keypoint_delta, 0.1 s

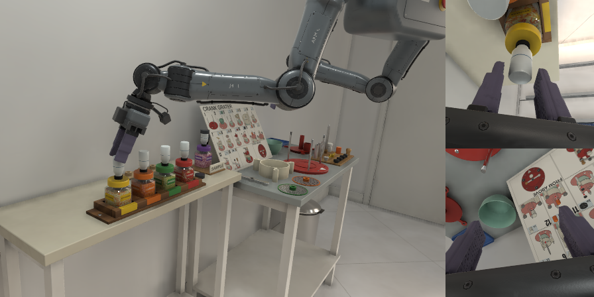R 285 169 1556, -14 96 24, -85 0 -52, 94. L -247 246 835, -32 93 -19, 51 0 -86, 40. Base. Camera 1220, 2 24 97, 100 -7 0

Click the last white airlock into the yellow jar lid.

R500500500 L496486498501499500501499500 B500500500
